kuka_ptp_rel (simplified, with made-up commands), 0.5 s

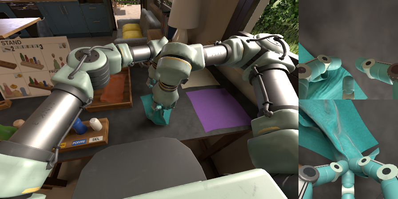R joints 99 34 -84 135 -127 115 67, 379 -115 102, 21 2 -98, -98 7 -20, 0, tips 0 -8 145, 10 3 145, -6 3 144. L joints 98 -14 -103 53 -118 95 35, 589 -133 47, 24 4 -97, 97 -7 24, 25, tips 0 20 146, 18 -10 147, -19 -11 147. Torso joints 238. Base. Head -10 48. Camera 104 -16 471, 65 -11 -75, -17 -98 0

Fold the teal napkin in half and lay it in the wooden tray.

R: PTP_REL {A1 -0.34, A2 0.09, A3 -0.17, A4 0.38, A5 -0.39, A6 -0.08, A7 0.31}
L: PTP_REL {A1 0.21, A2 0.23, A3 0.07, A4 0.69, A5 -0.02, A6 0.13, A7 0.37}
L: GRIP(38.9)
L: SET_thumb({thumb_x 0.0, thumb_y 11.4, thumb_z 1.0})
L: SET_index({index_x 10.2, index_y -5.8, index_z -0.1})
L: SET_middle({middle_x -9.4, middle_y -5.1, middle_z 0.1})
